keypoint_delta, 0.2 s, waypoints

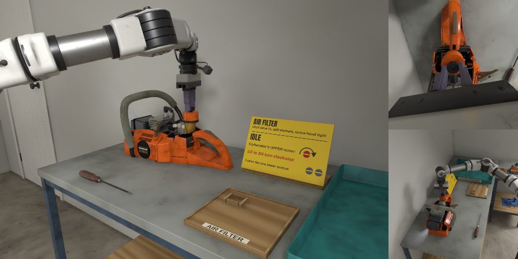R -21 160 985, 0 100 0, -43 0 -90, 26. Base. Camera 364, -1 24 97, 100 4 0

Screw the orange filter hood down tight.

R502500497513500478492500518 B500500500
